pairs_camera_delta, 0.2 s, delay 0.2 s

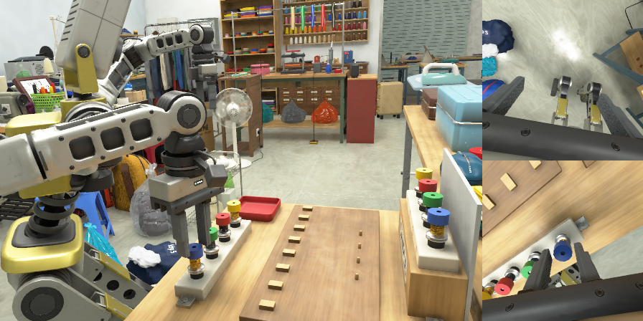R -75 131 631, 6 96 28, -65 25 -72, 35. L -109 -183 1261, 6 96 27, 38 23 -90, 110. Base. Camera 377, -6 -96 -27

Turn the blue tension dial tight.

R: position x=+0 y=+0 z=+0 rotation rx=-2.6 ry=-38.4 rz=-10.8 | L: position x=+0 y=+0 z=+0 | base forward=+0 left=+0 turn_left=+0.0
